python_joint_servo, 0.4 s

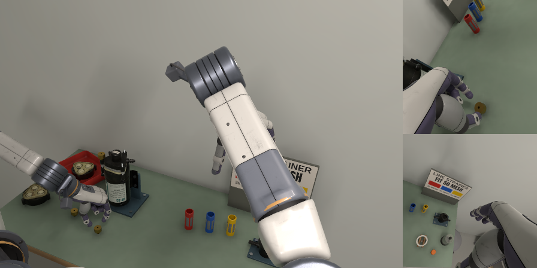R joints 104 53 -69 113 -101 98 -123, 514 -216 473, 0 0 -100, 100 0 0, 96, tips 15 -12 123, 21 106 124, 4 106 125, -13 107 122, -28 104 102. L joints 62 63 -101 121 22 -47 67, 447 207 52, 0 0 -100, -94 34 0, 15, tips 15 -25 125, 15 -68 125, 7 -43 74, -10 -40 66, -21 -39 59. Torso joints 762. Camera 13 -544 875, 66 55 -52, 67 -74 6
right.servo_j([1.816, 0.927, -1.197, 1.977, -1.771, 1.707, -2.152])
right.gripper.move(0.096)
right.move_thumb(0.015, -0.012, 0.123)
right.move_index(0.021, 0.106, 0.124)
right.move_middle(0.004, 0.106, 0.125)
right.move_ring(-0.013, 0.107, 0.122)
right.move_little(-0.028, 0.104, 0.102)
left.servo_j([1.082, 1.093, -1.757, 2.120, 0.385, -0.818, 1.171])
left.gripper.move(0.015)
left.move_thumb(0.015, -0.025, 0.125)
left.move_index(0.015, -0.068, 0.125)
left.move_middle(0.007, -0.043, 0.074)
left.move_ring(-0.010, -0.040, 0.066)
left.move_little(-0.021, -0.039, 0.059)
torso.move(0.762)

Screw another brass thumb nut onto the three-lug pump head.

left.servo_j([1.015, 1.058, -1.754, 2.051, 0.311, -0.778, 1.204])
left.gripper.move(0.007)
left.move_thumb(0.015, -0.031, 0.125)
left.move_index(0.015, -0.063, 0.125)
